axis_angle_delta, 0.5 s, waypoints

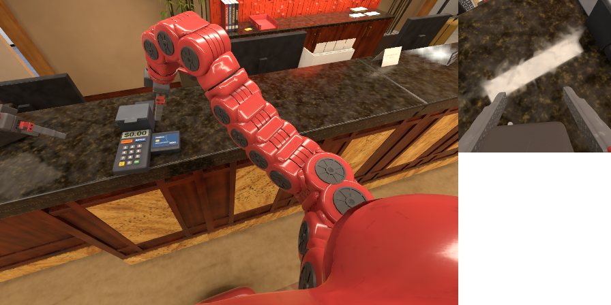R 702 44 1325, 38 28 -88, 92 -16 35, 80. L 720 385 1278, 45 -21 -86, -42 -91 0, 80. Camera 159 -21 1700, 61 -19 -77, -29 -96 0

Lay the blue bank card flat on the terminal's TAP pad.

right position: -0.1 -0.2 0.0
left position: 0.0 0.0 0.0; rotation: -0.51 -0.82 0.26 0.4
